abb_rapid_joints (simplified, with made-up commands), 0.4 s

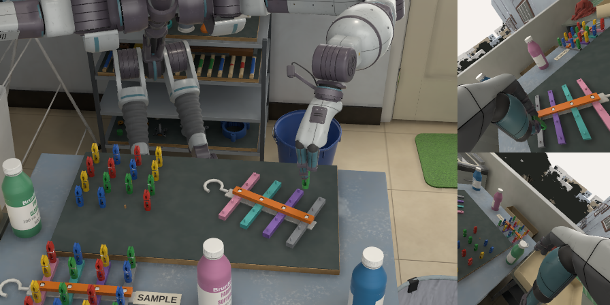R joints 154 82 -67 111 -86 103 -151, 550 -479 363, 0 0 -100, 100 0 0, 119, tips 21 -14 152, 30 130 154, 6 130 155. L joints 144 51 -98 95 93 -57 14, 851 205 130, 3 -3 -100, -86 52 -4, 0, tips 21 -43 153, 24 -70 155, 9 -55 79. Torso joints 280. Camera 2087 -288 1240, -76 19 -63, 25 97 -1
T_ROB_R: MoveAbsJ [153.6,81.7,-67.0,110.9,-86.4,103.1,-150.5], v10, fine, tool0;
T_ROB_R: g_MoveTo 119.0;
T_ROB_R: Set_thumb [21.3,-13.6,151.9];
T_ROB_R: Set_index [30.0,129.6,153.6];
T_ROB_R: Set_middle [5.7,130.3,154.5];
T_ROB_L: MoveAbsJ [143.5,51.4,-97.5,94.6,92.8,-56.8,14.2], v10, fine, tool0;
T_ROB_L: g_MoveTo 0.0;
T_ROB_L: Set_thumb [21.3,-43.3,152.7];
T_ROB_L: Set_index [24.4,-69.6,154.9];
T_ROB_L: Set_middle [8.7,-54.9,79.4];
Set_torso [280.2];

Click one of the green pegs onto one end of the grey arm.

T_ROB_R: MoveAbsJ [153.8,81.6,-66.9,110.9,-86.4,103.3,-150.6], v10, fine, tool0;
T_ROB_L: MoveAbsJ [141.0,53.8,-97.4,92.4,95.2,-55.1,6.7], v150, fine, tool0;
T_ROB_L: g_MoveTo 0.2;
T_ROB_L: Set_thumb [23.5,-58.7,148.0];
T_ROB_L: Set_index [27.8,-52.9,149.1];
T_ROB_L: Set_middle [8.6,-54.9,79.2];
Set_torso [279.2];
